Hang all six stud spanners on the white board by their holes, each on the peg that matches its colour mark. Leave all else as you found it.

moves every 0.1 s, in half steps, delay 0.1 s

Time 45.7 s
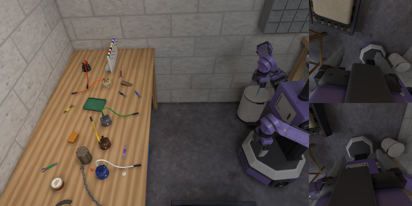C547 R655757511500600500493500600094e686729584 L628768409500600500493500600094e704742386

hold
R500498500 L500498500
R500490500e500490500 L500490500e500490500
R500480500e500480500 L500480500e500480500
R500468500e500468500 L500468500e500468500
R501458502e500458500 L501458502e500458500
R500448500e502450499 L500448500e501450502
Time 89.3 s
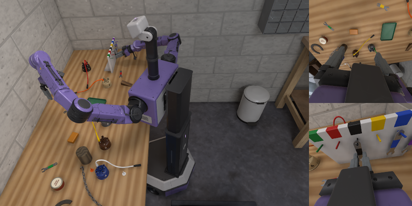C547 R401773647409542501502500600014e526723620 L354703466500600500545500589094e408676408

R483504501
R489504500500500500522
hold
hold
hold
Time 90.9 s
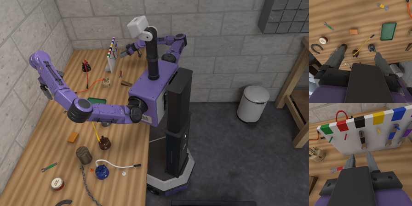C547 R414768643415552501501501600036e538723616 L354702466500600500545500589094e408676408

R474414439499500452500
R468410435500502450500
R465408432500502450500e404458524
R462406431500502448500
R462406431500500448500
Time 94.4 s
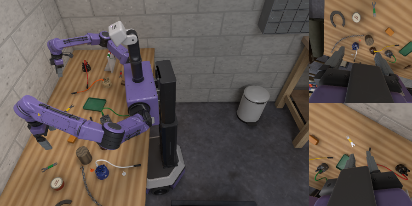C547 R324731541478597485444500583036e402700595 L370702390500600500485500599094e447676373

hold
L500500500
hold
hold
hold
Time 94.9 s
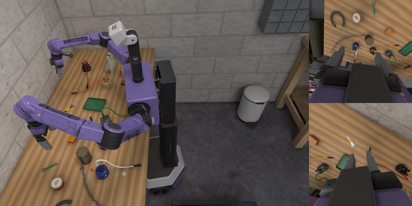C547 R323731541478597485444500583036e402700595 L370702390500600500485500599094e447676373

hold
R493536488509494490500
R487572475519488479500
R484600463528484469500
R485606459530482468500e435514413
R493602457530480468500e437522407
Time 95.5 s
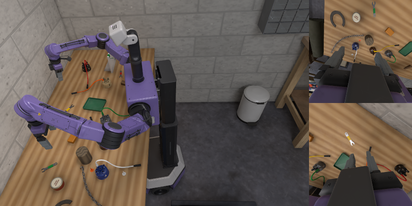C547 R322743536491600495439499579036e393700584 L370702390500600500486500599094e447676373

R500598459530478468500e444526404
R506592458531476470500e449530400
R509588455531476470500e455534393
R516588450531474471500e462544395
R519588448530474472500
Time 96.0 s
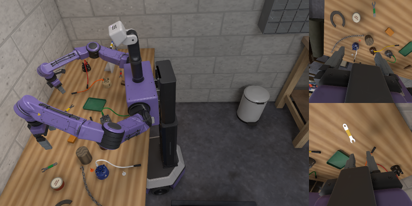C547 R322763527514597518426498567036e383707562 L370702390500600500486500599094e447676373

R520594455525478476500
R517592464519482483500
R512566477
R506534489
hold
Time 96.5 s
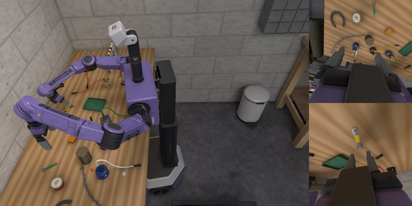C547 R325781519524591535417500556036e380716548 L370703390500600500485500599094e447676373

R501502502500498500500
R501500502
hold
hold
R501524502
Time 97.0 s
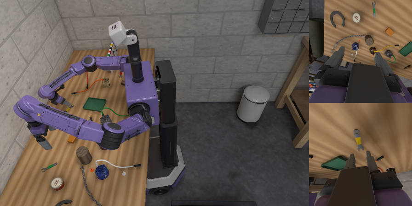C547 R325782519524591535417500556036e380716548 L370703390500600500485500599094e447676373

R502546504
R502560504
R501554502
R500538500
R500526500e501518497
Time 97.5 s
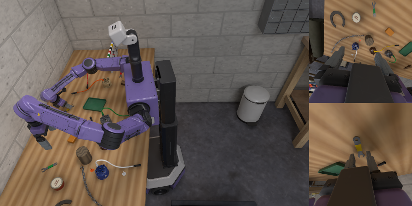C547 R326792520524590535417500556036e379721547 L370703390500600500485500599094e447676373

Re501516502
R500506500
hold
hold
hold
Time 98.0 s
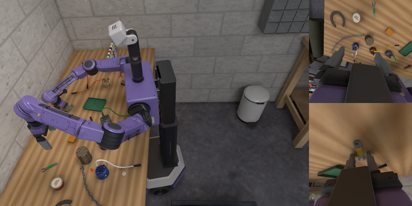C547 R326793520524591535417500556036e379723547 L370703390500600500485500599094e447676373

R500502500500500500474
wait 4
R500500500500500500495
hold
hold
R501490502 L475534502496486502460
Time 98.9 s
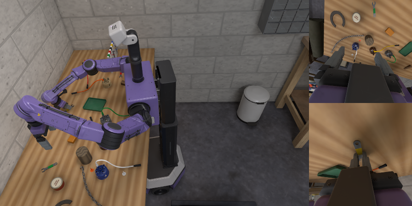C547 R326793520523591535417500555014e379723547 L370703390500600500485500599094e447676373

R501474502 L447568503492472501460
R499448503 L424600504487464505460
R497426499499500503500 L414610502486462508478e445528508
R497410497497502512500 L414616502484464513500e444534506
R496404495491506525500 L416618501485466515500e445536508
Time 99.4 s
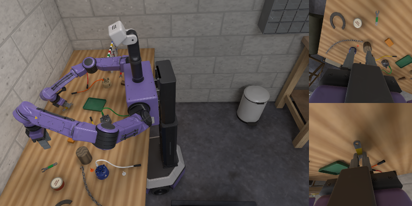C547 R325784520522591535417499555014e380716550 L358719390498600493466506594036e438680375

R494402496486510534500 L417618505484472520500e448534511
R492404497483510537500 L418618507485476521500e451534512
R492404497481510538500 L419620513487482525500e453536513
R492406497481510538500 L419622515488488527500e453540513
R493414494479510537500 L424624521491494530500e457542512
